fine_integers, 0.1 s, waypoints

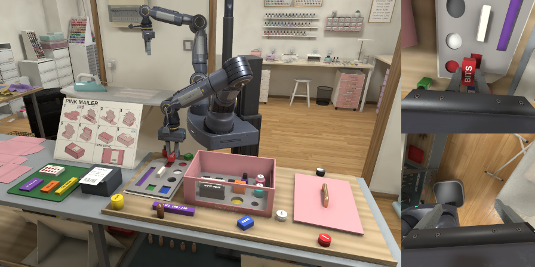R 345 -343 433, 0 0 -100, 0 -100 0, 110. L 335 322 75, 0 0 -100, 87 -49 0, 25. Base. Camera 520 1418 655, -25 -88 -40, -96 27 0
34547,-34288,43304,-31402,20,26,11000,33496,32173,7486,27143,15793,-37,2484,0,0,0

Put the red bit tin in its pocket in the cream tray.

34467,-34283,43334,-31401,20,13,11000,35161,31343,5832,27498,15097,56,23,37,-23,-2
